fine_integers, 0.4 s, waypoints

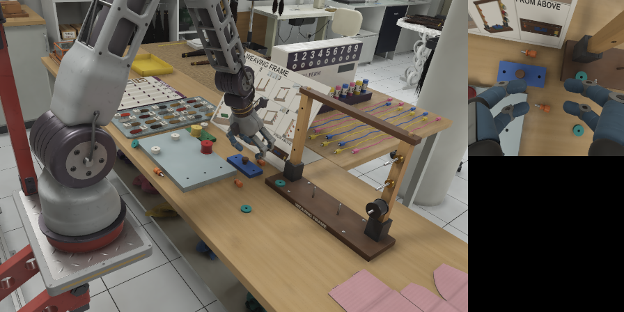R 771 44 101, 38 1 -93, 18 -98 6, 50, tips 19 -33 132, 18 33 132, -18 33 132, -18 -33 132. Base. Camera 120 -678 648, 54 67 -51, 81 -59 8
77096,4368,10146,30429,3004,5950,4971,1887,-3318,13171,1842,3253,13187,-1842,3300,13154,-1842,-3321,13163,0,0,0

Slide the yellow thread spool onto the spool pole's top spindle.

76524,19979,8847,31498,1819,1703,4986,1885,-3312,13172,1842,3291,13157,-1842,3307,13145,-1842,-3329,13154,1,27,1
